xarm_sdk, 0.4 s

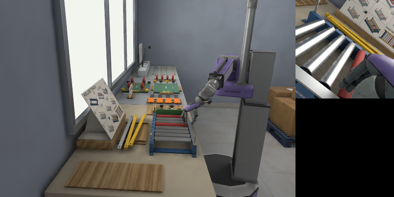R 262 558 89, -2 10 -99, 95 30 2, 26, tips 15 28 122, 21 67 123, 4 71 123, -12 67 120, -28 71 108. Base. Camera 123 1858 633, 29 -91 -29, -95 -31 1
arm.set_servo_cartesian([262.2, 558.3, 88.9, 179.0, -6.0, 107.5])
arm.set_gripper_position(233)
arm.move_thumb(15.4, 28.0, 122.0)
arm.move_index(20.7, 66.6, 123.2)
arm.move_middle(3.7, 70.5, 123.2)
arm.move_ring(-12.3, 67.5, 119.7)
arm.move_little(-27.7, 70.6, 108.0)
base.move(0.0, 0.0, 0.0)

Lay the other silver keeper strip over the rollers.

arm.set_servo_cartesian([359.8, 574.6, 100.3, 182.9, -4.6, 106.2])
arm.set_gripper_position(215)
arm.move_thumb(14.4, 28.0, 122.0)
arm.move_index(20.7, 67.6, 123.1)
arm.move_middle(3.7, 67.5, 123.2)
arm.move_ring(-12.4, 67.3, 119.7)
arm.move_little(-27.7, 68.9, 107.9)
base.move(0.1, 0.0, 0.0)
